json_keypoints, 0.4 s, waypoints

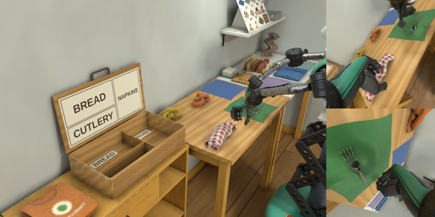R 455 -82 870, -34 -77 -54, 89 -9 -44, 0, tips 14 43 123, 21 52 125, 4 51 125, -12 55 121, -28 52 110. L 377 327 922, 0 0 -100, -87 49 0, 35, tips 15 -22 124, 21 -72 125, 4 -72 125, -13 -73 122, -28 -74 109. Base. Camera -127 1665 1712, 53 -71 -46, -80 -60 0
{"right": {"points": [495.7, 10.3, 934.7, 445.9, -81.2, 874.2, 463.8, -82.9, 865.4], "thumb": [14.3, 42.8, 123.3], "index": [20.5, 51.8, 125.5], "middle": [3.8, 50.8, 124.6], "ring": [-12.1, 55.3, 121.1], "little": [-27.8, 52.4, 109.6]}, "left": {"points": [377.3, 326.4, 1041.8, 353.1, 340.2, 921.9, 401.0, 313.4, 921.8], "thumb": [14.7, -22.1, 124.2], "index": [20.9, -72.0, 125.4], "middle": [4.1, -72.0, 125.5], "ring": [-12.7, -72.5, 121.6], "little": [-28.0, -73.8, 109.5]}, "base": [0.0, 0.0, 0.000]}

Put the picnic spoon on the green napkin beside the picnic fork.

{"right": {"points": [506.0, 37.1, 936.3, 442.9, -45.6, 875.5, 460.4, -50.0, 866.8], "thumb": [15.7, 48.4, 121.4], "index": [20.1, 46.0, 123.6], "middle": [4.1, 50.2, 124.3], "ring": [-12.1, 54.7, 120.9], "little": [-27.8, 52.0, 109.6]}, "left": {"points": [377.5, 328.8, 1042.3, 353.3, 342.7, 922.3, 401.4, 315.6, 922.2], "thumb": [14.8, -21.9, 124.2], "middle": [4.1, -72.1, 125.5], "ring": [-12.6, -72.3, 121.6], "little": [-28.0, -74.0, 109.5]}}
